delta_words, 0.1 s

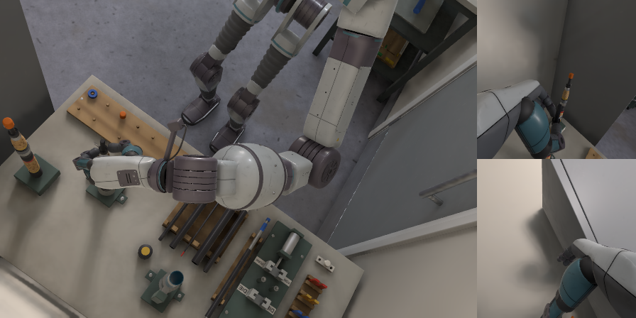R -150 474 576, 21 43 -88, -91 -25 -34, 119, tips 21 -14 152, 30 130 154, 6 130 155. L -66 915 332, -32 75 59, 90 3 44, 7, tips 24 -37 133, 27 -74 135, 9 -54 93. Camera 1957, 23 91 34, 97 -25 0

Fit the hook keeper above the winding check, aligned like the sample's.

R right 0t500500500 L right 0 tipaway 0 close 7t500494498i500504498m500501496
